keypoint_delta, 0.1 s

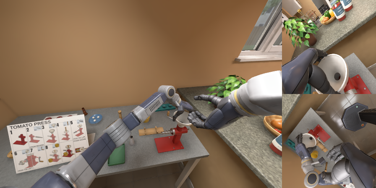R 201 218 258, -26 35 90, 11 94 -33, 42, tips 15 18 124, 21 76 125, 4 75 126, -12 76 122, -28 78 109. L 268 443 413, 12 99 -1, -98 12 -16, 96, tips 16 19 119, 20 -109 123, 4 -105 125, -12 -103 123, -28 -101 104. Base. Camera 722, 0 54 84, 100 0 0

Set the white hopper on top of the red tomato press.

R500500500500504499499496502t500500500i500501500m500500500r500499500l500500500 L499505499t498495502i500507503m501503501r500501500l500500500 B500500500
